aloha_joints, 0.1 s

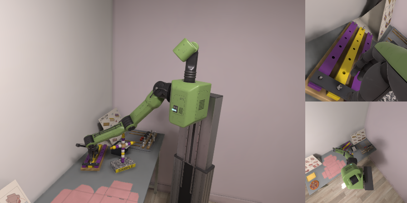R joints 16 35 48 -86 118, 348 -573 98, 1 -2 -100, -69 -72 1, 31, tips 14 24 125, 24 70 125, 6 70 125, -10 40 62. Torso joints 902. Base. Camera 914 579 895, -69 -68 -26, -71 70 6
[0.286, 0.605, 0.835, -1.503, 2.055, 0.32, 0.014, 0.024, 0.125, 0.024, 0.070, 0.125, 0.006, 0.070, 0.125, -0.010, 0.040, 0.062, 0.902, 0.000, 0.000, 0.000]

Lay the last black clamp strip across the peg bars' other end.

[0.300, 0.598, 0.788, -1.467, 2.053, 0.32, 0.014, 0.024, 0.125, 0.024, 0.070, 0.126, 0.006, 0.069, 0.125, -0.010, 0.040, 0.066, 0.929, 0.000, 0.000, 0.000]
